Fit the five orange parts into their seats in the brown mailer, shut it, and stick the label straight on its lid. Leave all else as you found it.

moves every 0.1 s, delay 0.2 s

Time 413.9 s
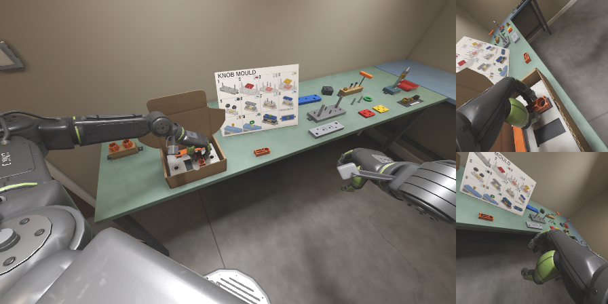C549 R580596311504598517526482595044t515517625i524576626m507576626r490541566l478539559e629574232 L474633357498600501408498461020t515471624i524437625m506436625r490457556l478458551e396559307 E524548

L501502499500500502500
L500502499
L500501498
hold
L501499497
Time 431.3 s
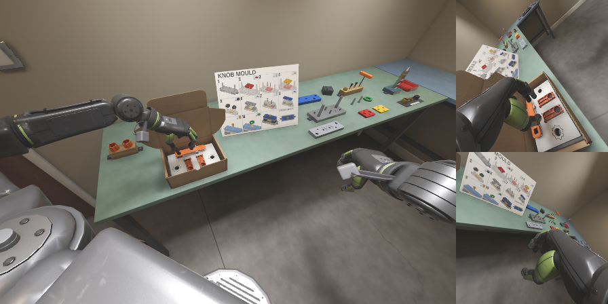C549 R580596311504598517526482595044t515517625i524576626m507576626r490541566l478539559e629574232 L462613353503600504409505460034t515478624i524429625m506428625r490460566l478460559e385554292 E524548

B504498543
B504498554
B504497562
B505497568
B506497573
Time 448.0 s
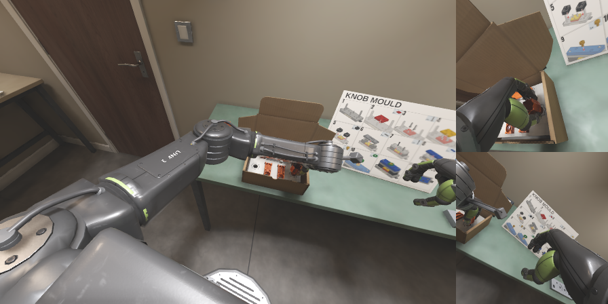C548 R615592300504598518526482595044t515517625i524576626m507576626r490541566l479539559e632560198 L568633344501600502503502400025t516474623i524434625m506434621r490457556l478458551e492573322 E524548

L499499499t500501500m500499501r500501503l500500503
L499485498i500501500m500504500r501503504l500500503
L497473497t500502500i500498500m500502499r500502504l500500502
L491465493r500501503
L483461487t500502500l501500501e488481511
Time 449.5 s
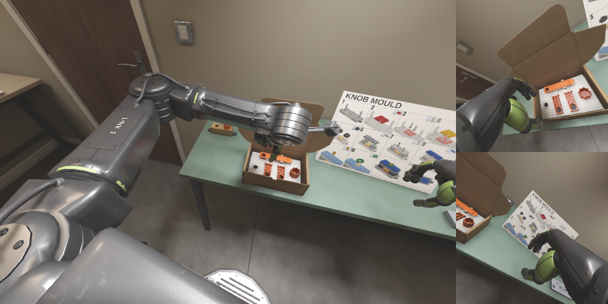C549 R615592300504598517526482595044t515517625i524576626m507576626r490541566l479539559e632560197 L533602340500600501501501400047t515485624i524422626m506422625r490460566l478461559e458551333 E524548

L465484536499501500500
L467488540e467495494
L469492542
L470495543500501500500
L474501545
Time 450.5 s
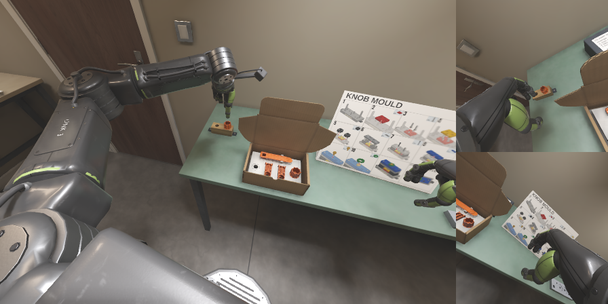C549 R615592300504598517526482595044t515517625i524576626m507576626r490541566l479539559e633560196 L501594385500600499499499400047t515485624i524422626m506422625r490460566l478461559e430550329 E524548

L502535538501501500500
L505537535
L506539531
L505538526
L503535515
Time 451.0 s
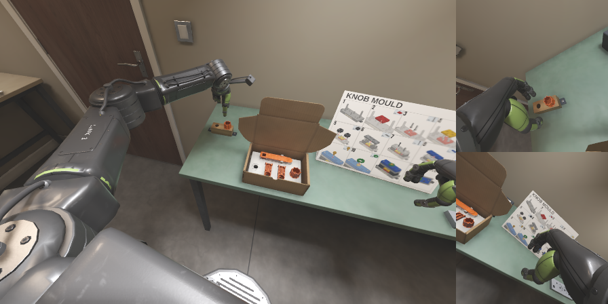C549 R615592299504598517526482595044t515517625i524576626m507576626r490541566l479539559e633560196 L499611407499600499497499400047t515485624i524422626m506422625r490460566l478461559e440558332 E524548

L502530505
L501519500
L501507499
hold
L500500499
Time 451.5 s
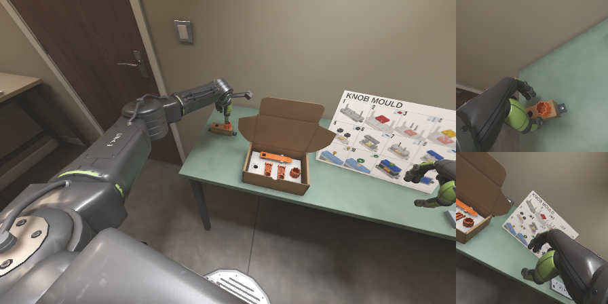C549 R615592299504598517526482595044t515517625i524576626m507576626r490541566l479539559e632560196 L500628415499600500497500400047t515485624i524422626m506422625r490460566l478461559e451566332 E524548

hold
hold
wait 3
L499499498
hold
hold
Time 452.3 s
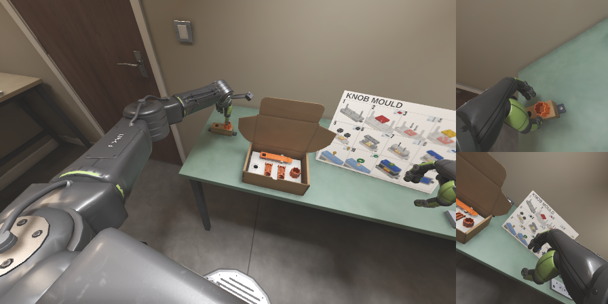C549 R615592299504598517526482595044t515517625i524576626m507576626r490541566l479539559e632560196 L501628415500600500497500400047t515485624i524422626m506422625r490460566l478461559e451567332 E524548

hold
L501506499500502500500e505500500
L502513499
L501515499500501499500
L500513498
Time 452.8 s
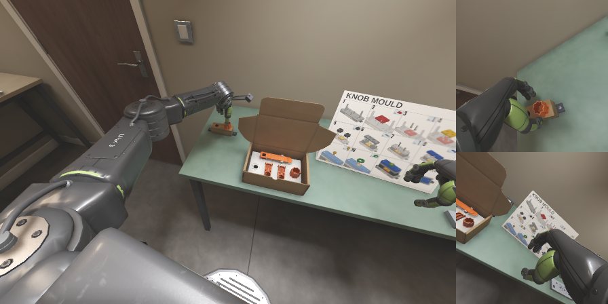C549 R615592299504598517526482595044t515517625i524576626m507576626r490541566l479539559e633560196 L501630415499600500495500400047t515485624i524422626m506422625r490460566l478461559e452567332 E524548

L499507498
L499501499
L499499499
Lt500495500i500506500m500505500
hold
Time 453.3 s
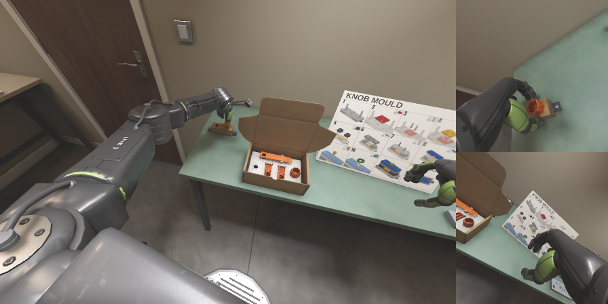C549 R615592299504598517526482595044t515517625i524576626m507576626r490541566l479539559e632560196 L501635415500600500495500400047t515485624i524422626m506422625r490460566l478461559e453569331 E524548

Li500506500m500505500
Lt500496500i500506500m500505500
Li500506500m500505500
Lt500496500i500506500m500505500
Lt500496500i500506500m500505500
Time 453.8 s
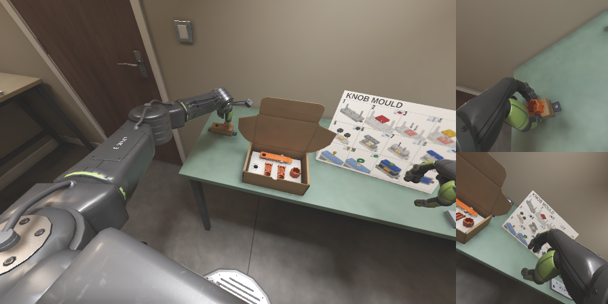C549 R615592299504598517526482595044t515517625i524576626m507576626r490541566l479539559e632560196 L502635415500600500495500400034t515479624i524431626m506429625r490460566l478461559e453569331 E524548

Lt500496500i500506500m500505500
Lt500496500i500502500m501500500
Lt500496499i499503499m500502499
Lt501488497i499507498m500506498r500500498l501500498
Lt502481494i498511496m499510496r500500497
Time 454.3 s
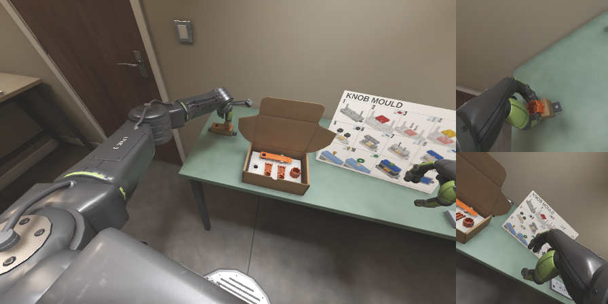C549 R615592299504598517526482595044t515517625i524576626m507576626r490541566l479539559e632560196 L502635415500600500495500400026t515475625i524436626m506432626r490460566l478461559e453569331 E524548

Lt502480494i498511496m500510496r500500497l501499497
Lt501480494i498512496m500511496r500500497
Lr500500497l501500498
Lt501487497i499508498m499508498r500500497l500500498
Lt501486497r500500497l500500498
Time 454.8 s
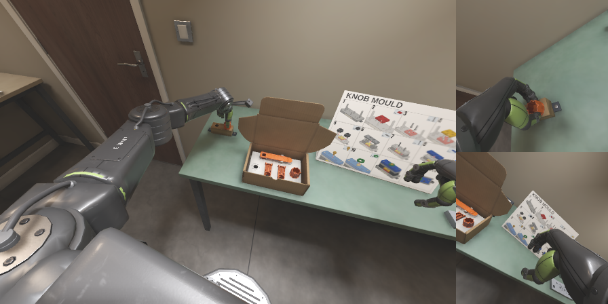C549 R615592299504598517526482595044t515517625i524576626m507576626r490541566l479539559e632560196 L502635415500600500495500400022t515473624i524438625m507434625r490460562l479460556e453569331 E524548

L499497499l500500498
L499488499m500508497r500499497l500499498
L499478499
L499472498
L498470497r500499499l500499499
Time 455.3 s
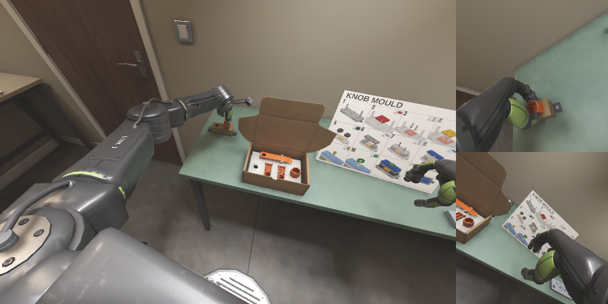C549 R615592299504598517526482595044t515517625i524576626m507576626r490541566l479539559e632560196 L502632415500600500495500400023t515474624i524438626m506434625r490459558l479459553e453569331 E524548

L498466491
L498463481
L498466469t502484495r499499499l500500499e471481498
L498471460500501500500t502482495i498509497m500509497
L497473456t502480494i498510497m500510496
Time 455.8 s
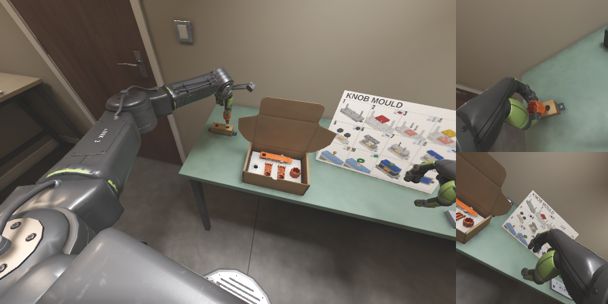C549 R615592299504598517526482595044t515517625i524576626m507576626r490541566l479539559e632560196 L501616411500600500495500400023t515474624i524438626m506434625r490458557l478458551e445561332 E524548

L497475455t502479494i498511497r500499500
L499478454i499511496
L501481453
L502484452e487491496
L503488450499501500500e491491496
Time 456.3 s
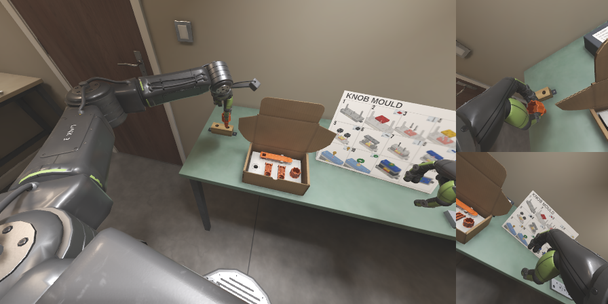C549 R615592299504598517526482595044t515517625i524576626m507576626r490541566l479539559e633560196 L501601385500600501494501400022t515474624i524438626m507434625r490457556l478458551e429554329 E524548

L507493449
L510500450
L516506454
L521515458
L529522469499501500500t502482495i498508498m499509497
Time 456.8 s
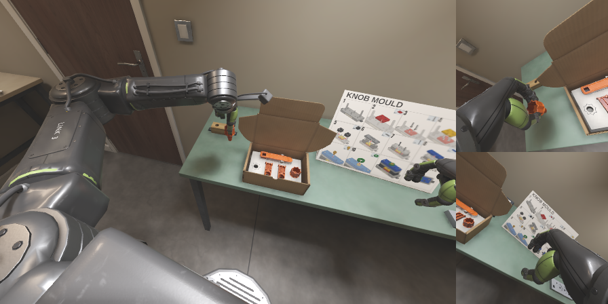C549 R615591300504598518526482595044t515517625i524576626m507576626r490541566l479539559e633560197 L505597359501600500493500400022t515474624i525439625m507434625r490457556l478458551e425551328 E524548

L536524482t502485496i498507498m499507497e539511509
L540521499e540507508
L540517511m499508497
L531522513t501484496
L519525510t501482495i499509497m500509497
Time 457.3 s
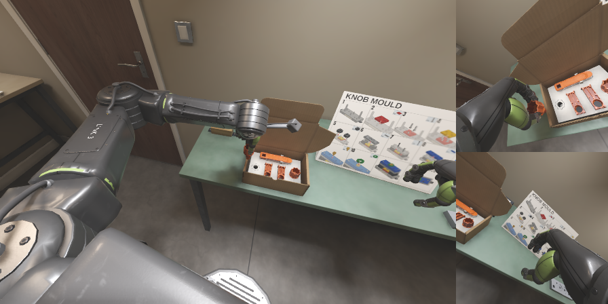C549 R615592300504598517526482595044t515517625i524576626m507576626r490541566l479539559e632560196 L523609350500600499492499400022t516474624i524438626m506434625r490457556l478458551e442556332 E524548

L508527505t501480494i499510497
L501524502t501479493i498511496m500510496
L498516500t501482495i498509497m499509497
L499506500t501486496i499507498m499508497
L499501500
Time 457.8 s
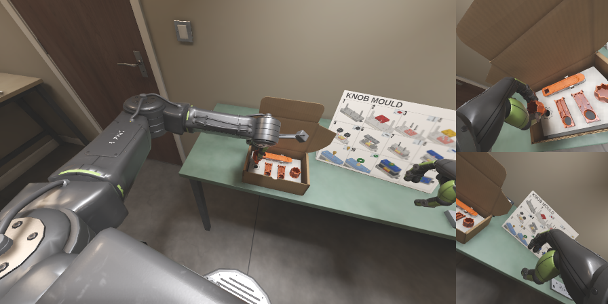C549 R615592300504598517526482595044t515517625i524576626m507576626r490541566l479539559e632560196 L531622353500600499492499400022t515473624i524438625m506434625r490457556l478458551e452563333 E524548

hold
L498499499
L498499499500500499500
hold
hold
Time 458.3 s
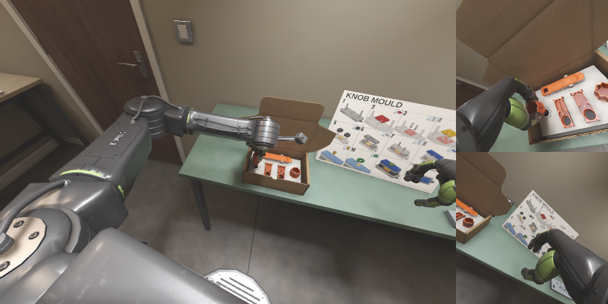C549 R615592300504598517526482595044t515517625i524576626m507576626r490541566l479539559e632560196 L531623353501600499492499400022t515474624i524438626m506434625r490457556l478458551e452565332 E524548

L499501498500499501500
L499503497500497503500
L498506497
L499507499
L498507500
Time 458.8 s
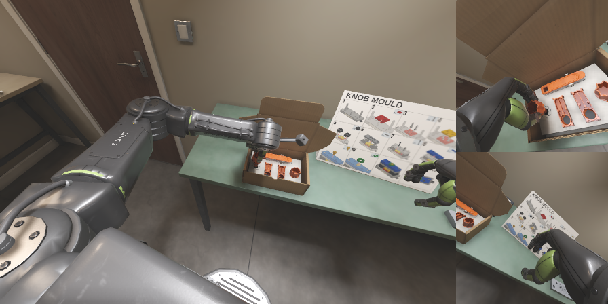C549 R615592300504598517526482595044t515517625i524576626m507576626r490541566l479539559e632560196 L531625353499600499495499400022t515474624i524438626m506434625r490457556l478458551e453565332 E524548

L498506500e502500500
hold
L500500499
hold
hold
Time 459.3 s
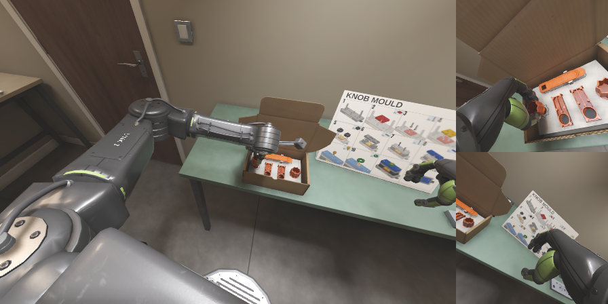C549 R615592300504598517526482595044t515517625i524576626m507576626r490541566l479539559e632560196 L531628353498600499495499400022t515474624i524438626m506434625r490457556l478458551e454566332 E524548

hold
hold
L498499500
hold
L498499500
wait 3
L499506499
L499512499500499500500
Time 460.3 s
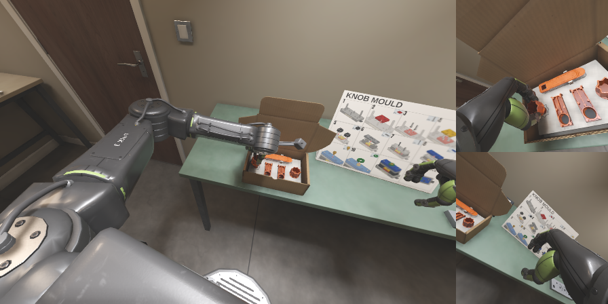C549 R615592300504598517526482595044t515517625i524576626m507576626r490541566l479539559e632560196 L531628353498600499495499400022t515474624i524438626m506434625r490457556l478458551e454566332 E524548

L498515499t502484496i498508498
L497517499t502481495i498508497
L497512500t502480494i498510497m500509497
Lt501483496i499507498m500506499
Lt500494499i500502500m500502500
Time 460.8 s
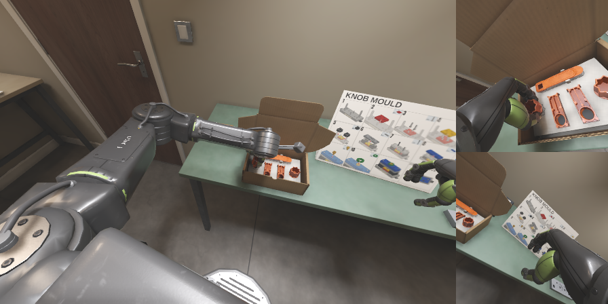C548 R615592300504598517526482595044t515517625i524576626m507576626r490541566l479539559e632560197 L532632353499600500496500400022t517474624i524439625m506436624r490457556l478458551e455569332 E524548

Lt499501500i500499500m500499500
Lt499503500i500497500m500496501
L496508498t499505500i500495500m500495501
Lt499509500i499487499m500490502r500502503l501501504
Lt499505500m500493501r500503504l500501503
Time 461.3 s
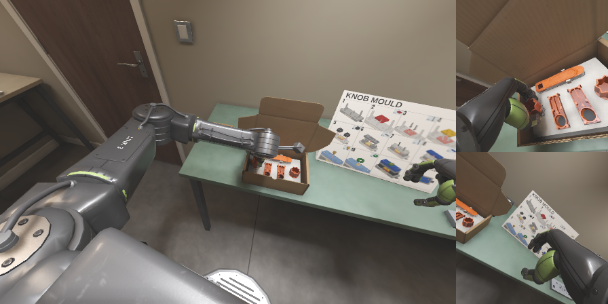C549 R615592300504598517526482595044t515517625i524576626m507576626r490541566l479539559e632560197 L531633353499600499496499400027t517477624i524436626m506433624r490457556l478458551e455569332 E524548

Lt499502500i500493500r500502507l501502505
R498497500t500505500i500495500m500495500 L499496499t499499500i500499500l500501503
R491491508t500506499i499497499m500497499 L499486499r500500504
R484484517t500504500i500496500m500496500 L499476499499501500500t500494500i500505500m501504500r500500503l500500504
R477479526500500501500t500506499i500497500m500497499e503508543 L497472498496505500500t500495500
